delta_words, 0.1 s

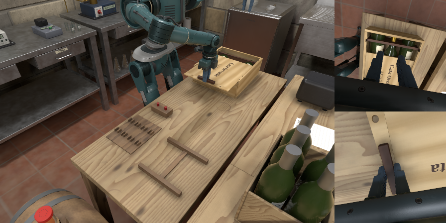R 203 617 1021, -1 100 1, 62 0 78, 16. L 460 371 1387, 0 100 1, 77 1 -64, 26. Base. Camera 1537, 0 63 77, 100 0 0

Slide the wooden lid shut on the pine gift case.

R right 19 up 1 away 25 tipaway 1 tipright 1 close 16 L right 0 tipaway 0
